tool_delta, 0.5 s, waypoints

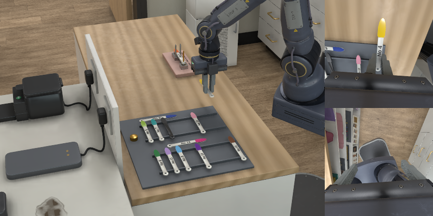R 533 719 1986, 0 100 0, 86 0 51, 110. L 134 915 1596, 0 100 0, 96 0 26, 11. Base. Camera 1000, -1 53 85, 100 2 0

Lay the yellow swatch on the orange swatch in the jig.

R500500500 L687501469500500499497 B500500500
